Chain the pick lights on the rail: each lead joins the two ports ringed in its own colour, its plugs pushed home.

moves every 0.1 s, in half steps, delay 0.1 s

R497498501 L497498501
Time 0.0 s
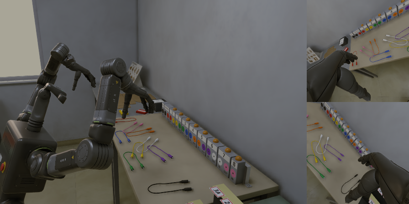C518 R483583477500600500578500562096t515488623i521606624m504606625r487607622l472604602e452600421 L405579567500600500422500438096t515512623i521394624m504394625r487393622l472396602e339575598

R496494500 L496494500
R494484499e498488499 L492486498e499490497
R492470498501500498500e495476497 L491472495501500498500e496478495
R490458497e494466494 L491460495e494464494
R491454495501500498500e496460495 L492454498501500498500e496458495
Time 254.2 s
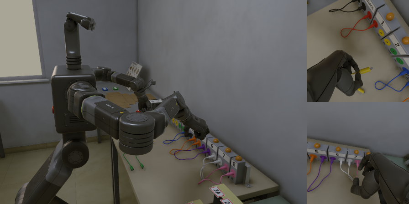C518 R546614483500595532600500498012t518527606i517566608m506543574r490540566l478539559e489568395 L501633595550571450513437424000t517463607i520447608m506455563r490457556l478459552e416576642

L574578544494480499500t502490495i500509495m500500499e549532480
L567562524498490499500t502489494i500509494e550528479
L554546511e546524478
L535526500
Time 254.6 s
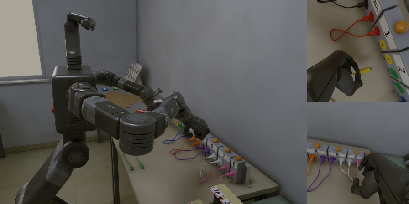C518 R546614483500595532600500498012t518527606i517566608m506543574r490540566l478539559e489569396 L515649605558568455524433430000t516463607i519448608m506455563r490457556l478459551e424582639

L515512498
L504500498t502491495i501508495
Lt502494497i500505497r500500499
Lt501495498i500504498
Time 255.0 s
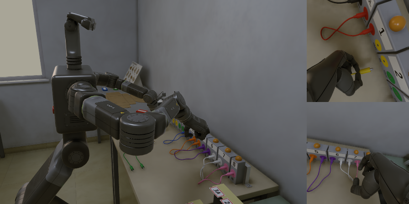C518 R546614483500595532600500498012t518527606i517566608m506543574r490540566l478539559e489568395 L520653605558568456524434429000t517462607i520448608m506455562r490457556l478459551e428584637

Lm500500501r500500501l501500501
Lr500500501
hold
L499496497
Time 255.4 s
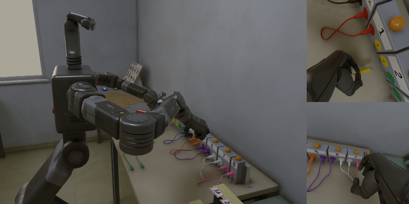C518 R546614483500595532600500498012t518527606i517566608m506543574r490540566l478539559e489568395 L520653605558568456524434429000t516463607i519447608m507455563r490457557l478459551e428584637

hold
hold
hold
L510498511493496515500
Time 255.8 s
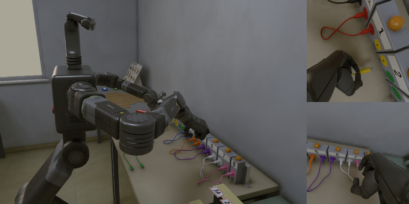C518 R546614483500595532600500498012t518527606i517566608m506543574r490540566l478539559e489568395 L520653605558568456524434429000t516463607i519447608m507455563r490457557l478459551e428584637

L524498519490492529500
L534496521489494526500t502494497i501505497
L532498512
L524498510
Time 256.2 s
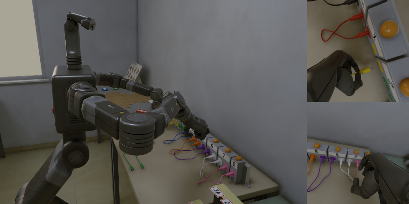C518 R546614483500595532600500498012t518527606i517566608m506543574r490540566l478539559e489568395 L524653608550573454536434434000t516463607i519447608m507455563r490457557l478459551e435584634

L517496506
L510496506
L511498504
L513498505
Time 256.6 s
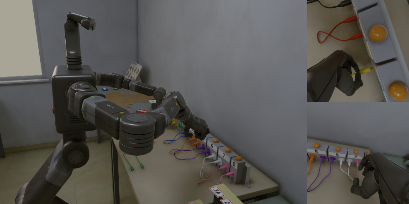C518 R546614483500595532600500498012t518527606i517566608m506543574r490540566l478539559e489568395 L528653609550573453536434434000t517463607i519447608m507455563r490457557l478459551e438584632

L513498505
L514494508
L517494510t502493496i501506496
L520492510t503492496i502507496r500500499
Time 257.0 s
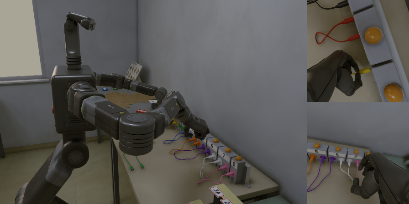C518 R546614483500595532600500498012t518527606i517566608m506543574r490540566l478539559e489568395 L530653610549574453536434434000t516463607i519447608m507455563r490457557l478459551e440584631

L523492509501500498500t503491495i502508495
L518492509t503490495i502509495
Lt502489494i500510494m500500499l500500499
L522488511
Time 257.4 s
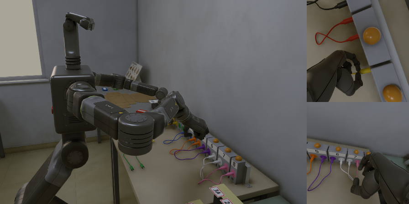C518 R545614483501595532600500499012t518527606i517566608m506543574r490540566l478539559e489568396 L530654610548574453537435434000t517463607i524447608m506455563r490457556l478459551e441585630

hold
hold
L519490507
L520488505
